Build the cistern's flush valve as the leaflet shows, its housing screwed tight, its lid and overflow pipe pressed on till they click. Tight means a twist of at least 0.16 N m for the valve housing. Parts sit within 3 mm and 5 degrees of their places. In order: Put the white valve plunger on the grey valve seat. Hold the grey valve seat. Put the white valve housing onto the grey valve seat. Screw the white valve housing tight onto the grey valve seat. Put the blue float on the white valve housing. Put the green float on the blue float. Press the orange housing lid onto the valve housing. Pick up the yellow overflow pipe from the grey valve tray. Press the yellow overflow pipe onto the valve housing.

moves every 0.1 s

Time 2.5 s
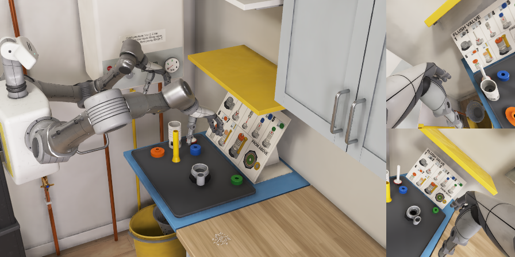C531 R507730624500600500581500559104t509490633i525612635m507613635r489613631e444656533 L459744741500600500419500441104t509510633i525388635m506387635r489387631e379754749

R498499500 L498499500
B500496500
B499486500
B498473500
B498462500
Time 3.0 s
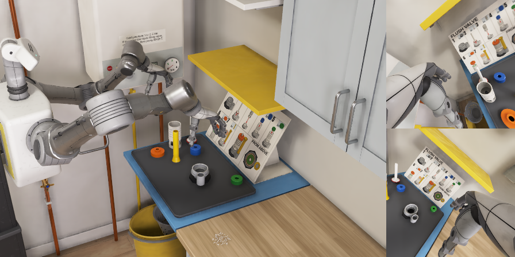C531 R511729619500600499581500559104t509490633i525612635m507613635r489613631e447656528 L462744736500600499419500441104t509510633i525388635m506387635r489387631e382754744

B498453500
B497447500
B497445500
B497448500
B497455499
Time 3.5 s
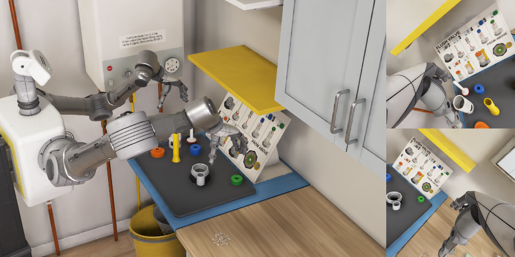C531 R526730595500600500581500559104t509490633i525612635m507613635r489613631e463656505 L478743712500600500419500441104t509510633i525388635m506387635r489387631e397754720

B498464499
B499476500
B500489500
hold
hold
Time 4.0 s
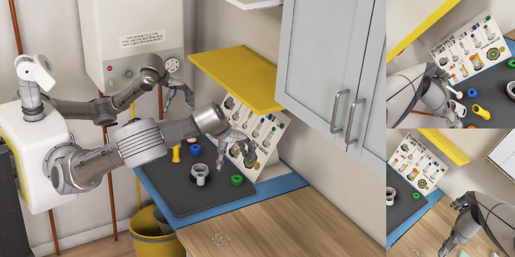C531 R531730587500600500581500559104t509490633i525612635m507613635r489613631e468655496 L483744704500600500419500441104t509510633i525388635m506387635r489387631e403754711

hold
hold
hold
hold
hold
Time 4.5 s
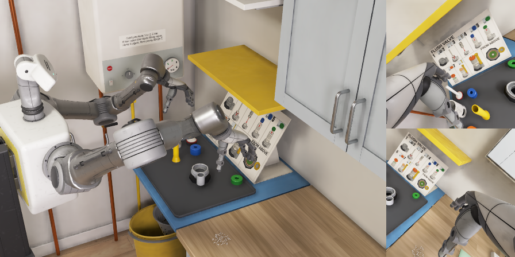C531 R532730586500600500581500559104t509490633i525612635m507613635r489613631e468656495 L484743703500600500419500441104t509510633i525388635m506387635r489387631e403754711

hold
hold
R499498498
R500498495
R501496493500501499500e498499499 L499499499
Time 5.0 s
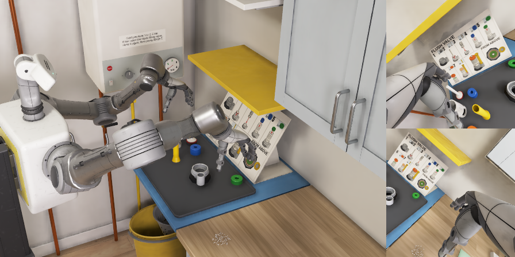C531 R532729585500600500581500559104t509490633i525612635m507613635r489613631e468656494 L483744703500600500419500441104t509510633i525388635m506387635r489387631e403754711

R502495492501502499500e496497499
R502493490501502499500e495498497
R503493487500503498500e495500495
R504493485500503498500e495501493
R504493483501503498500e494502492
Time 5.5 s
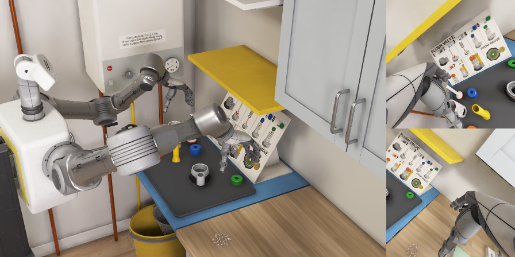C531 R535726579503600502584497555104t509490633i525612635m507613635r489613631e465658490 L483744703500600500419500441104t509510633i525388635m506387635r489387631e403754711

R504493482501503498500e493503491
R503494482501503499500e494505491
R503495483501503499500e496507490
R503496483502503499500e497509489
R502497484502502500500e498512488
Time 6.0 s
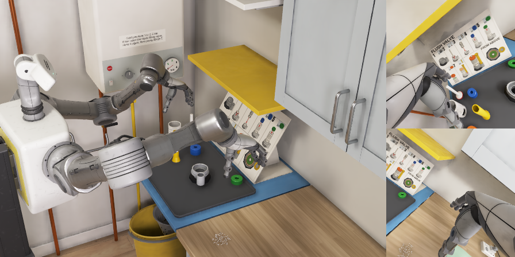C531 R538724570505600505586493550104t509490633i525612635m507613635r489613631e461661483 L484744703500600500419500441104t509510633i525388635m506387635r489387631e403754711

R501499486502501500500e500516488
R501502489502501500500e503519488
R500503492502500501500e506521489
R499504496e509522490
R499505499501499501500e511523492
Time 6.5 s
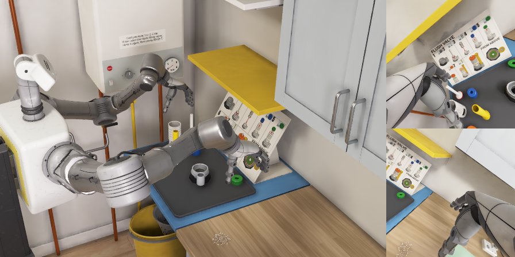C531 R539726565503599510587492549104t509490633i525612635m507613635r489613631e461669477 L484744703500600500419500441104t509510633i525388635m506387635r489387631e403754711

R498506503502498502500e512521495
R497506506501497502500e513519497
R496506509501496501500e514518500
R496505512500496501500e515516502
R495505513500495501500e515513504
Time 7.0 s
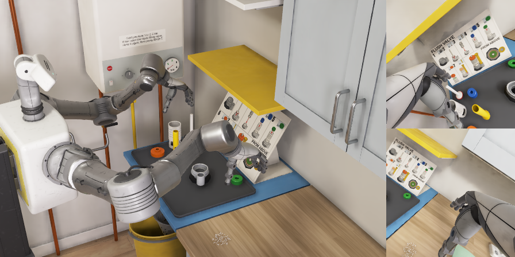C531 R539729569500599512584494554104t509490633i525612635m507613635r489613631e466678475 L484744703500600500419500441104t509510633i525388635m506387635r489387631e403754711

R494504515500495501500
R494502516499495501500
R494502515498494501500
R494500515498494500500
R493500515498495499500e512502509
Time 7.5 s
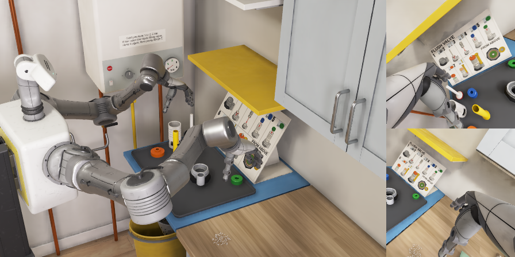C531 R536731577497600509578497563104t509490633i525612635m507613635r489613631e473681478 L484744703500600500419500441104t509510633i525388635m506387635r489387631e403754711

R493499514498495499500e511498510
R493497513497495499500e511496511
R493497512497495499500e510497510
R494498510497496499500e508496508
R495497508498497499500e507496508
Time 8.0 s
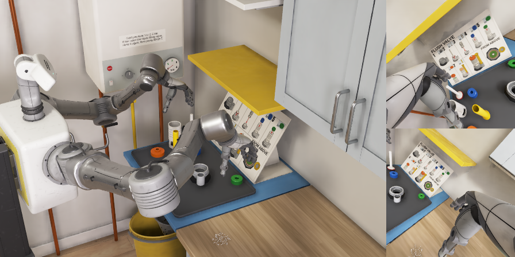C531 R533731583498600503572499570104t509490633i525612635m507613635r489613631e477680482 L484744703500600500419500441104t509510633i525388635m506387635r489387631e403754711

R496496507498497499500e506496507
R496497505498497499500e505495507
R496497504498498499500
R497498503499499499500
R497498502499499499500
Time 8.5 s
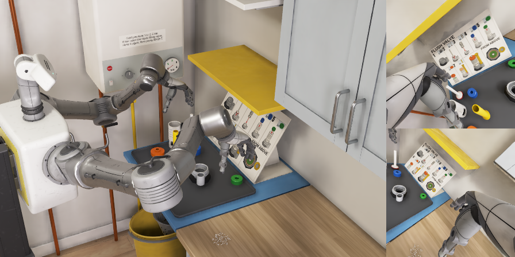C531 R532730586500600500569500572104t509490633i525612635m507613635r489613631e479678485 L483744703500600500419500441104t509510633i525388635m506387635r489387631e403754711

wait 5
R497498500
hold
hold
hold
hold
Lr500507501
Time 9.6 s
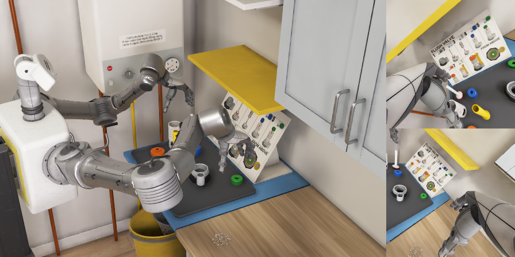C531 R532730586500600500569500573104t509490633i525612635m507613635r489613631e479678485 L484744703500600500419500441104t509510633i525388635m506387635r489387631e403754711

Lr499535497
Li501500500r500565471
Lr500558448
Lr503532446
Lr501507467
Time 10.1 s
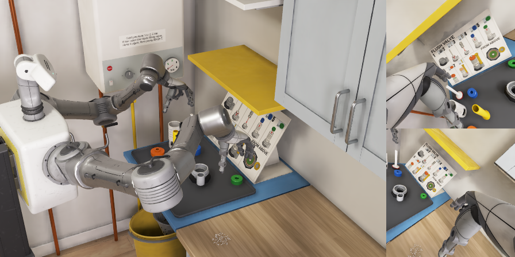C531 R532730586500600500569500573104t509490633i525612635m507613635r489613631e479678485 L484744703500600500419500441104t509510633i526388635m506387635r489455593e403754711

hold
hold
L508508516500505500500t501495501i500504501m500503500e488491515
L517516532500510500500t501492501i500507501m500507500e482489521
L519520539499511499500t502489500i500510500m500510500e485495514
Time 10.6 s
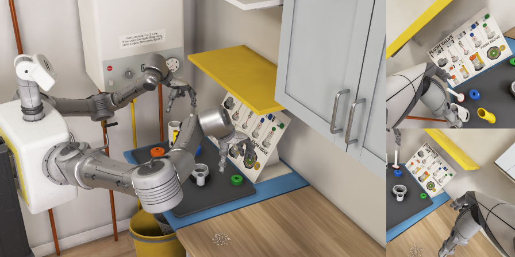C531 R532730585500600500569500573104t509490633i525612635m507613635r489613631e479678485 L486746708499600501416499446102t509507634i526390636m506389635r489457572e399751716

L519520538499511499500t502489500i500510500m500511500
L517517532500510499500t502490500i500510500m500511500
L514514527501508498500t502491500i500510500m500511500
L509510520501506498500t502490500i500510500m500511500
L505506513500504498500t502489500i500510500m500511500
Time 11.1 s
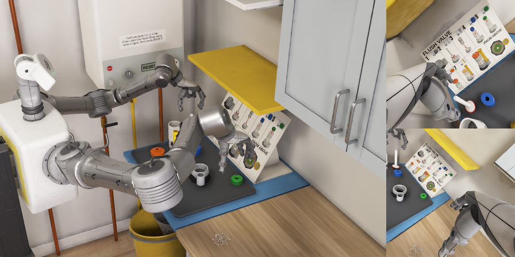C531 R532730585500600500569500573104t509490633i525612635m507613635r489613631e479678485 L496756726499600500407499463066t512490634i526408636m506408635r489457572e397749719

L502503507t502490500i500510500m500511500
L500501503500501499500t502490500i500510500m500511500
Lt501491500i500506499m500505500
Lt500498500i500506500m500505500
Lt500498500i500504500m500504500
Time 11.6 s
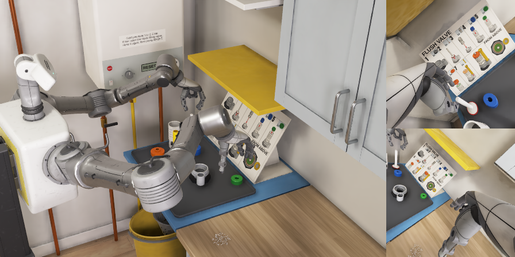C531 R532730586500600500569500573104t509490633i525612635m507613635r489613631e479678485 L498757728500600500406500465039t514476634i526421635m506421635r489457572e396749719

Lt500499500i500502500m500502500
Lt501485497i499507498m500507498r500499498
Lt500499500i500501500m500501500r500499500
Lt500495499i500504499m500504499r500500499
L497498500t499506501i500497501m500497501r500500501
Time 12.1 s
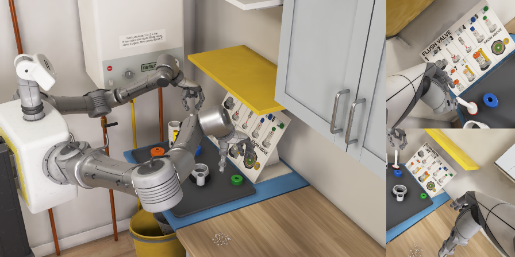C531 R532730586500600500569500573104t509490633i525612635m507613635r489613631e479678485 L498757728500600500406500465029t515471633i525426635m506426635r489456571e396749719

hold
hold
hold
hold
L499512502
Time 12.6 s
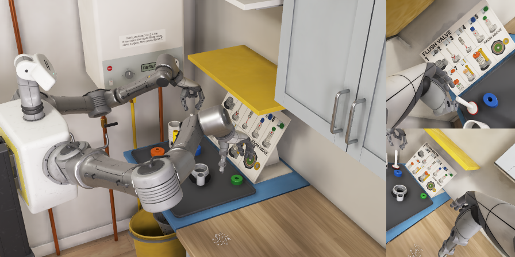C531 R532730586500600500569500573104t509490633i525612635m507613635r489613631e479678485 L497757728500600500406500465034t515474634i525424635m506424635r489456571e396749719

L499524503
L498528502
L498524500t500499500i500502500m500502500
L498515500t501496501i500505500m500505500
L498507500
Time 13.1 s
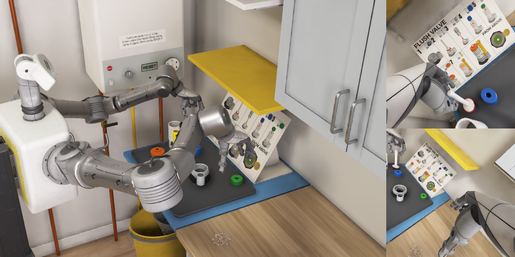C531 R532730586500600500569500573104t509490633i525612635m507613635r489613631e479678485 L497769729500600500407500465029t515472634i525427636m506427635r489456571e393756717

Lt501496500i500505500m500505500
Lt501495500i500505500m500505500
Lt501495500i500505500m500505500
Li500505500m500505500
Lt501496500i500505500m500505500
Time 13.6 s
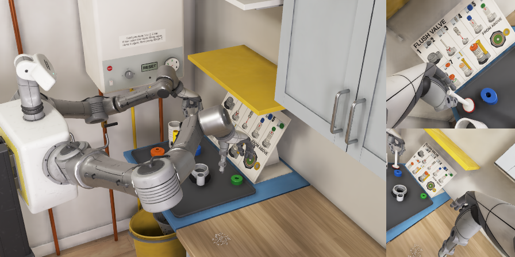C531 R532730586500600500569500573104t509490633i525612635m507613635r489613631e479678485 L497770729500600500406500465015t516466634i525435636m506435635r489456571e393756717

Lt501495500i500505500m500505500
Lt501495500i500506500m500505500
Lt501495500i500506500m500505500
L499498500t500501500i500501500m500505500
L499492500t500497499i500503499m500501499
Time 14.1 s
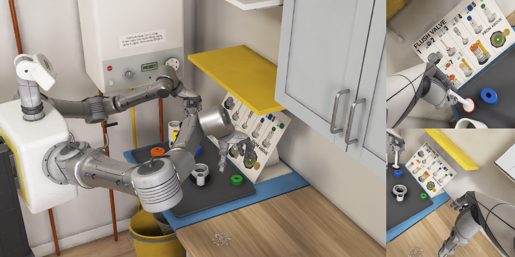C531 R532730586500600500569500573104t509490633i525612635m507613635r489613631e479678485 L497769728500600500406500465008t516464635i526439636m506441636r489456571e393756717

L498483500t501492497i499504498m500502498r500500499
L498476500t502486496i499506498m500503498r500500497
L498474497t501489497i499505498m500503498
L501479479t501491497r500500497
L504488460t501491498i499506498m500504498r500500497
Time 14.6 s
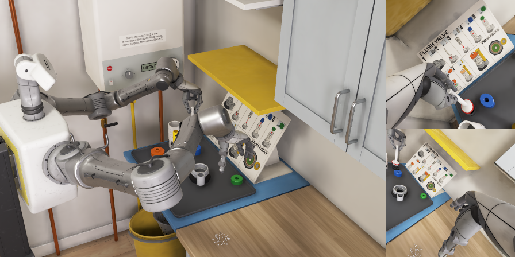C531 R532730586500600500569500573104t509490633i525612635m507613635r489613631e479678485 L498758722501600500406500465005t517461634i526440636m507440635r489456568e396751718

L506493450t501490497r500500497
L506493449t501489497i498507498r500500497
L505493450t501488496m500505498r500499497
L504494450t501488496r500499497
L505493451t501488496i498508497r500499497e521498482
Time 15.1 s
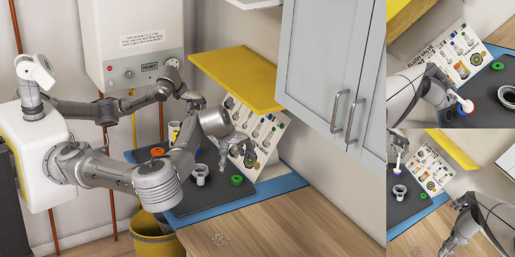C531 R532730586500600500569500573104t509490633i525612635m507613635r489613631e479678485 L502755695501600500407501464005t517461634i526439636m507440635r489455563e406754709

L505493451t501489497r500499497e521496481
L505493450500500500500t501489497
L505493451t501488496r500499498
L504493457
L503495464e515491487
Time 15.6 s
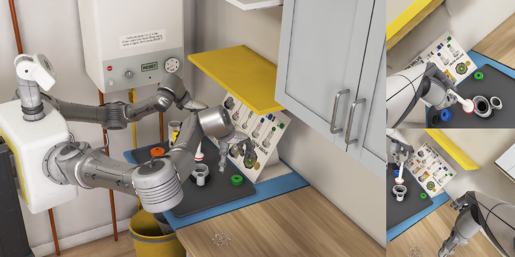C531 R532730585500600500569500573104t509490633i525612635m507613635r489613631e479678485 L506752669500600500407500464005t517461634i526440636m507441635r489454560e417752697

L502496474e510488495
L500497485e506490499
L499498493e504494499
L499499497
hold
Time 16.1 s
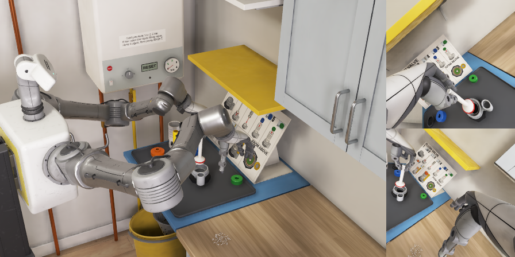C531 R532730586500600500569500573104t509490633i525612635m507613635r489613631e479678485 L507751663500600500407500464005t517461634i526440636m507441635r489454560e420748696

hold
hold
hold
L496498501498500497500
L495500502497500495500
L496506502498500497500
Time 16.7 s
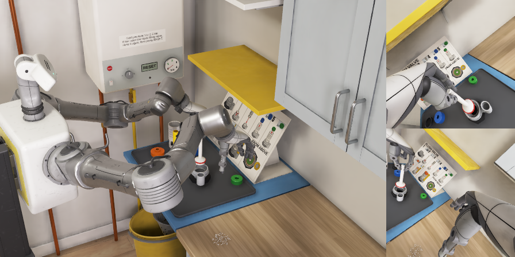C531 R532730585500600500569500573104t509490633i525612635m507613635r489613631e479678485 L506752663504600498407503464005t517461634i526440636m507441635r489454560e418751697

L498512501
L498517500
L498518500
L498515500
L498513500
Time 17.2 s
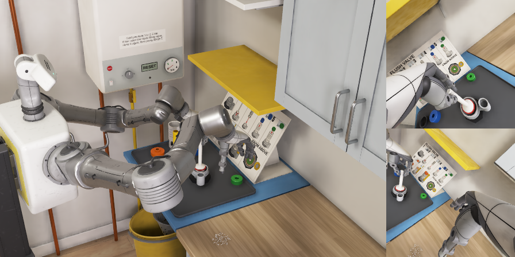C531 R532730586500600500569500573104t509490633i525612635m507613635r489613631e479678485 L506761663504600497407503464005t517461634i526440636m507441635r489454560e415756697

L498510500
L499508500
L499504500
L498501501
L498500501
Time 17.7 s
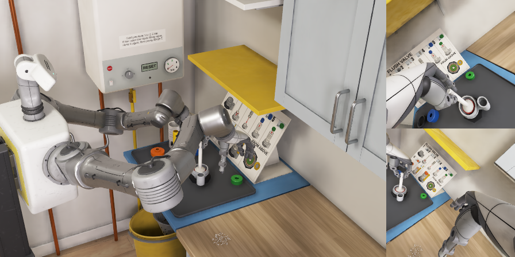C531 R532730586500600500569500573104t509490633i525612635m507613635r489613631e479678485 L506764663505600497407503464005t517461634i526440636m507441635r489454560e414758696

hold
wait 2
Rr500491501
Rr499460495
Ri501500500r500434467
Rr500443446
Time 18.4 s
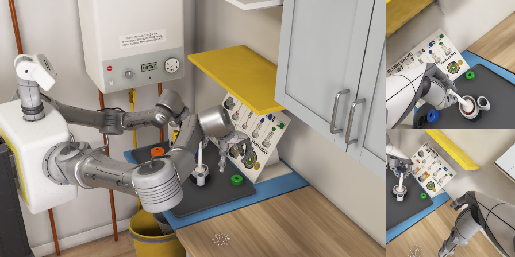C531 R532730586500600500569500573104t509490633i525612635m507613635r487571625e479678485 L506764663505600497407503464005t517461634i526440636m507441635r489454560e414758696

Rr502472451
Rr501494473
Rr501500490
Rr500500495
R496506507503501502500t501505501i500496501m500497500r500501497 Lt501494498i499504498m500502499
